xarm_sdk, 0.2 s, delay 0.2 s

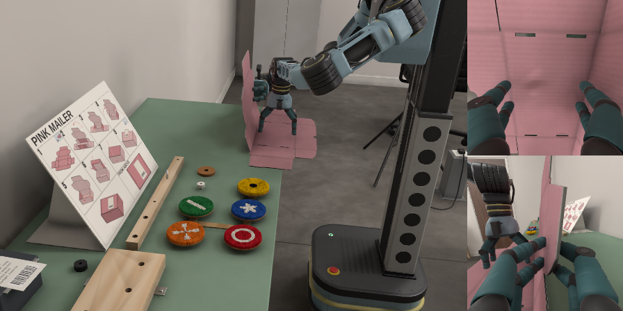R 504 -73 869, 12 99 8, 99 -11 -5, 0, tips 19 -4 128, 19 8 130, -19 6 130, -19 -7 131. L 398 57 793, 1 -1 -100, 100 2 1, 102, tips 19 59 131, 19 -59 131, -19 -59 131, -19 58 132. Base. Camera 358 1616 1432, 11 -89 -44, -99 -14 3
right.set_servo_cartesian([503.7, -73.0, 868.6, -31.4, -84.4, -65.2])
right.set_gripper_position(0)
right.move_thumb(18.9, -3.5, 128.5)
right.move_index(18.6, 8.4, 129.7)
right.move_middle(-18.6, 5.7, 130.4)
right.move_ring(-18.6, -6.9, 131.0)
left.set_servo_cartesian([398.3, 56.8, 793.2, 179.7, 0.3, 90.9])
left.set_gripper_position(776)
left.move_thumb(18.6, 59.4, 131.5)
left.move_index(18.6, -58.8, 131.0)
left.move_middle(-18.6, -58.9, 131.1)
left.move_ring(-18.6, 58.3, 131.6)
base.move(0.0, 0.0, 0.0)

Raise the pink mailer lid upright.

right.set_servo_cartesian([503.0, -72.1, 866.7, -39.7, -86.3, -56.7])
right.move_thumb(17.9, 15.5, 117.4)
right.move_index(18.6, -29.8, 99.9)
right.move_middle(-18.6, -29.5, 101.0)
right.move_ring(-18.6, 31.1, 97.0)
left.set_servo_cartesian([395.5, 121.6, 802.8, 179.9, 0.3, 90.9])
left.set_gripper_position(791)
left.move_thumb(18.6, 60.4, 131.5)
left.move_index(18.6, -59.9, 131.0)
left.move_middle(-18.6, -60.0, 131.1)
left.move_ring(-18.6, 60.2, 131.6)
base.move(-0.1, 0.1, 0.0)
